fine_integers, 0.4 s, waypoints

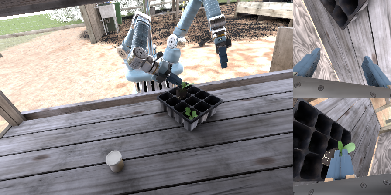R 630 52 587, 11 79 -60, 40 52 75, 4. L 565 308 613, 70 -5 -72, -61 49 -62, 94. Camera 1190 -121 931, -81 2 -59, 11 99 -12
62981,5246,58667,-6355,-26651,-13541,437,56505,30758,61348,-12154,21197,-5521,9400

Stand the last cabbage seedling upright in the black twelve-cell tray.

64311,10470,57947,-4799,-26555,-13348,507,56515,30758,61352,-12151,21200,-5519,9400
